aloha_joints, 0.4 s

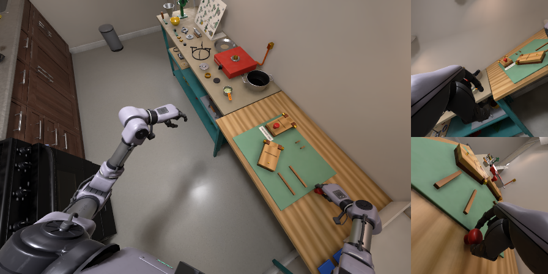R joints 20 37 52 76 -51 -89, 523 -551 896, 27 -17 -95, 73 68 8, 18, tips 14 23 124, 22 67 125, 5 44 66, -12 41 58, -27 38 54. L joints 2 34 126 52 -65 -12, 499 275 1147, 28 -20 -94, -77 53 -34, 24, tips 15 -20 125, 23 -73 125, 5 -44 74, -11 -40 66, -27 -38 59. Torso joints 708. Base. Camera 217 24 1720, 40 17 -90, 38 -92 0
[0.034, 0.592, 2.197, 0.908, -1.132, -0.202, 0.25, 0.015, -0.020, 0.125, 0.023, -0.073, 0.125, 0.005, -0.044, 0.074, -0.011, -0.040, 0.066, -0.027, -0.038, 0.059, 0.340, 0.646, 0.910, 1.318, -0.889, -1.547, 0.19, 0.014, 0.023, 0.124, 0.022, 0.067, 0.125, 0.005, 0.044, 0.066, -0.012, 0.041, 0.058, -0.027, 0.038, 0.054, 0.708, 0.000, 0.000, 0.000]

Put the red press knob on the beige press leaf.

[0.034, 0.591, 2.197, 0.908, -1.133, -0.202, 0.25, 0.015, -0.020, 0.125, 0.023, -0.073, 0.125, 0.005, -0.043, 0.074, -0.011, -0.040, 0.066, -0.027, -0.038, 0.059, 0.351, 0.647, 0.893, 1.322, -0.892, -1.559, 0.03, 0.017, 0.038, 0.121, 0.021, 0.054, 0.122, 0.005, 0.045, 0.063, -0.012, 0.042, 0.056, -0.027, 0.040, 0.051, 0.708, 0.000, 0.000, 0.000]
